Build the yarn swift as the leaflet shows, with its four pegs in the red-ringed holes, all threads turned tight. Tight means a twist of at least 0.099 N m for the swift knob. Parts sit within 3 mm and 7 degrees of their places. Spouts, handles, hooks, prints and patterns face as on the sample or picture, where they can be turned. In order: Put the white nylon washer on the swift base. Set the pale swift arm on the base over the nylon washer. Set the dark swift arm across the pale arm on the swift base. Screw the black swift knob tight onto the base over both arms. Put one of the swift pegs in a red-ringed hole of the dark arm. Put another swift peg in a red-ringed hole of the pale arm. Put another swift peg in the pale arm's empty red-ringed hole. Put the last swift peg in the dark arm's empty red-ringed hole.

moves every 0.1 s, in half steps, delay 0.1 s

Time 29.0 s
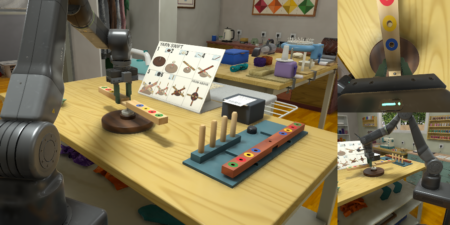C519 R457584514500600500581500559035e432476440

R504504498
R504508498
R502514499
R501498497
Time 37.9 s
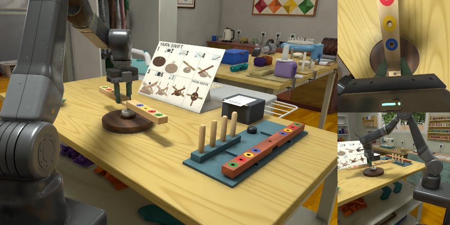C519 R457584515500600500581500558035e432477440

R507504490
R504504489
R503504488
R501504488
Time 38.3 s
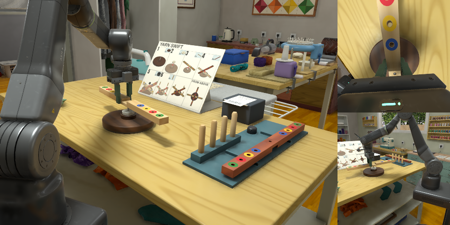C519 R457584515500600500581500559035e432476440

R499504487
R495504489
R493504490
R492504492
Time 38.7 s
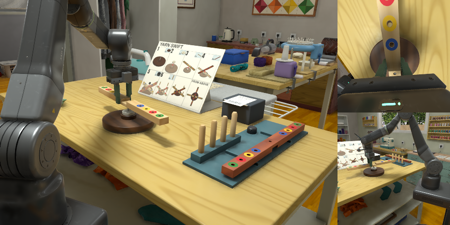C519 R457584514501600501581499559035e432476439

R491504495
R490504498
R488506499
R487506501
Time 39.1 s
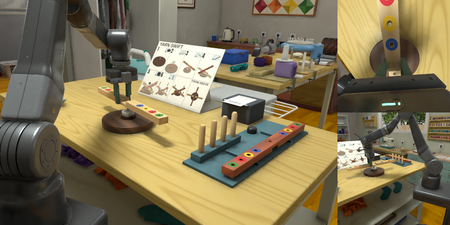C519 R457584514501600500580499559035e431476439

R492504501
R497504499501498502500
R497504499501494502500
R498504501501492502500
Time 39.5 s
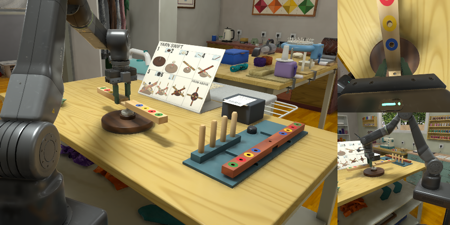C519 R456584514501600499580500560035e431476440

R498504501501494502500
R501504502501496502500
R499500503
R499500503502498499500
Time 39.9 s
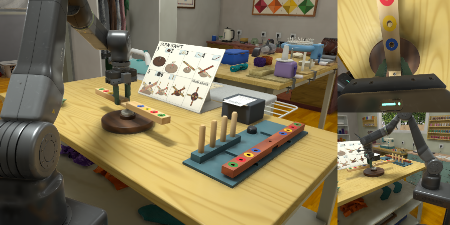C519 R456585514500600499577501563035e431477440

R500500500
R499500498
R499500498
R499502498
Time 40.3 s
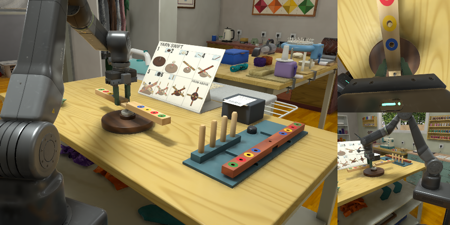C519 R456585514500600499577500564035e431477440

R499502498
R499504498
R499504498
R499504498
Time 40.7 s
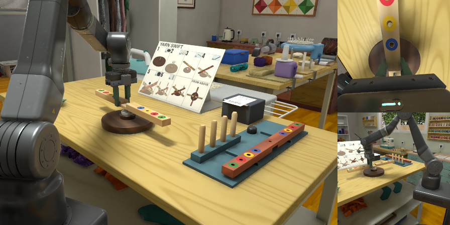C519 R456586514500600499577500564035e431477441

R501504497
R501504497
R501504497
R499504498503498501500
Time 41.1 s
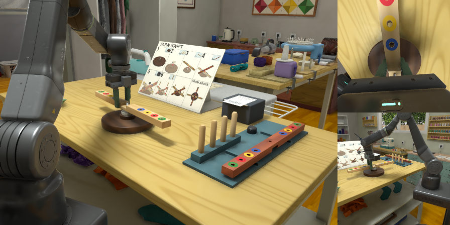C519 R456588514500600500577500564035e432477441

R499504498
R501502497
R501504497
R499504498502500499500
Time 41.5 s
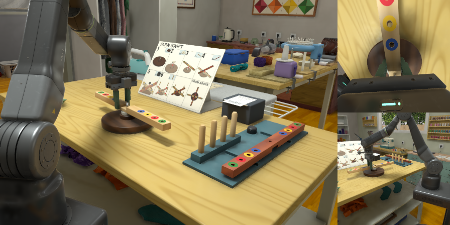C519 R456589514500600501577500564035e432477441

R499504498
R499506498
hold
R501508497
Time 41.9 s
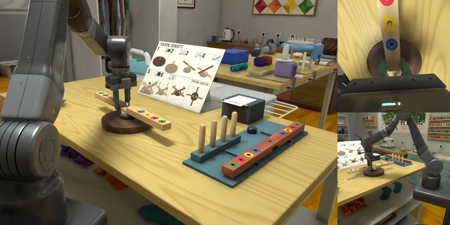C519 R456589514500600501576499564035e432478442

R501506497500500500500
hold
R501504497498500501500
hold
R501498497500500500500
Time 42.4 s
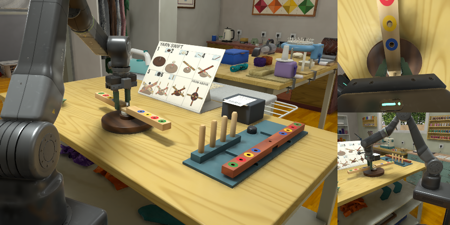C519 R456590514500600499577500564035e432478442

hold
hold
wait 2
R499500498502500499514
hold
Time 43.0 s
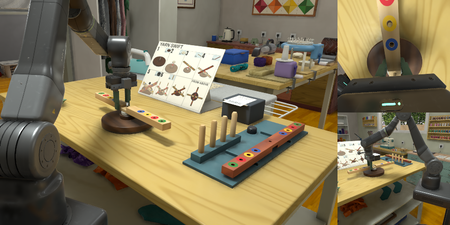C519 R456590514500600500577500564035e432478442

hold
R501498497
hold
hold
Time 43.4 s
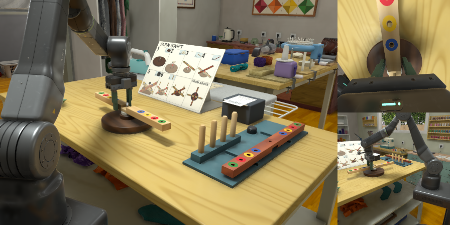C519 R456590514500600500577500564049e432478442

hold
R499478498
R504456498500500500503
R520446496
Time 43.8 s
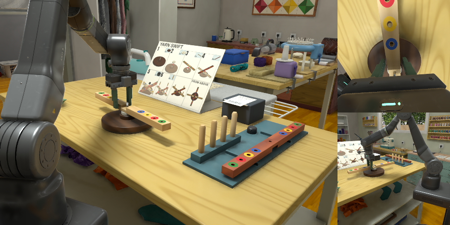C519 R456586514500600500577500564049e432477441

R541450495500504500500
R568464492500512500500
R591478488500518500500
R601490482500526500500
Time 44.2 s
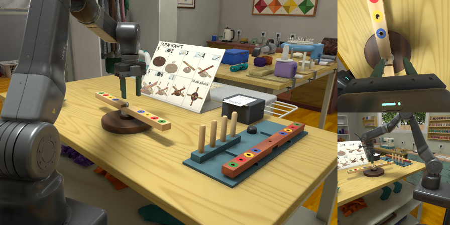C519 R470577513500600500582500558052e437475437

R601496477500532500500
R599498476500534500500
R599498476499534498500
R599500472499536498500
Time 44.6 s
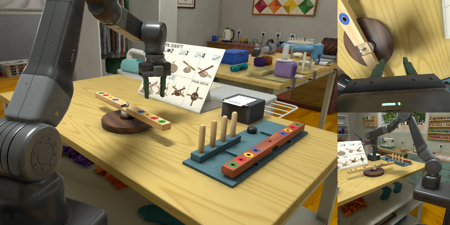C519 R493576508500600500594500535052e447478438

R597502468500536500500
R597502466500534500500
R596502464499534498500
R595502463499534498500
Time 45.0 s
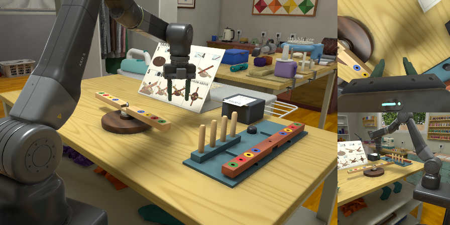C519 R512577502500600500599500512052e456480438

R592502461502534499500
R591502460502534499500
R593502457499536498500
R591504453499536498500
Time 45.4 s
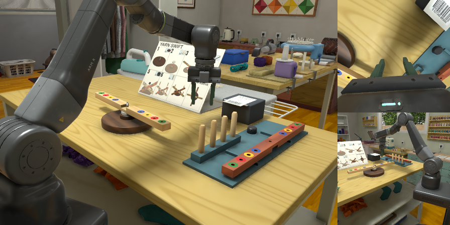C519 R536578492500600500598500482052e470486437

R588502452499534498500
R587502451500534500500
R587502449502534499500
R585502445499534498500
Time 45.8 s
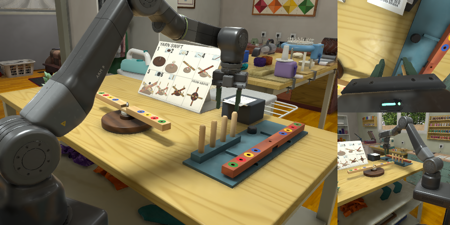C519 R556579481500600500590500456052e482491434

R584504443499534498500
R582506442500534500500
R579504441500530500500
R574508439499522498500
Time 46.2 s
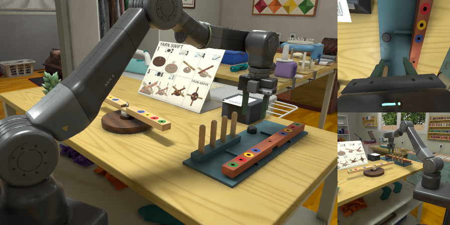C519 R573580470499600500578500437052e491497432

R566512442499514498500
R547516457501508497500
R527516473
R510508487500500500500
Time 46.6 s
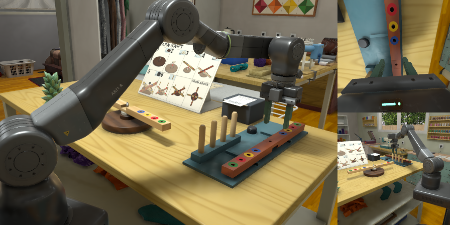C519 R586584460500600500571500430052e500505428

R500502496
hold
hold
hold
hold
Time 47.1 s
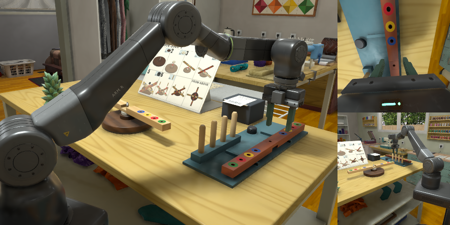C519 R587584459500600500571500430052e502506427

R496496500
R494496501
hold
R496498500
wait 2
R497522497
